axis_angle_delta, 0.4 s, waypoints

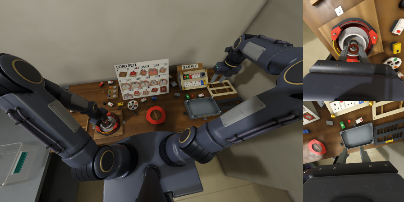R 381 -469 1117, 0 0 -100, -17 -98 0, 40. L 325 279 884, 0 0 -100, 87 -50 0, 33. Base. Camera 38 -11 1587, 49 -8 -87, -16 -99 0

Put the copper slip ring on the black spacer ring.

right position: 0.0 -0.1 0.0; rotation: -0.52 -0.10 0.85 0.6
left position: 0.0 0.0 -0.9; rotation: -0.44 0.78 -0.45 0.2; gripper: 2.7
base: 0.0 0.0 0.0
